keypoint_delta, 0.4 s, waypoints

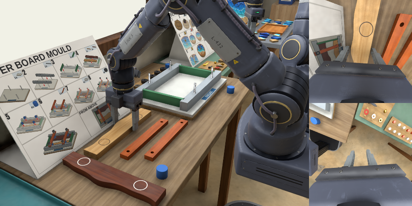R 437 323 1337, 0 100 0, 2 0 100, 36. L -96 494 832, 0 100 0, 87 0 -50, 68. Base. Camera 515, 0 45 89, 100 0 0

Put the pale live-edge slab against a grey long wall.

R500500500500500500499500500 L500500500482500510517500490 B501500500
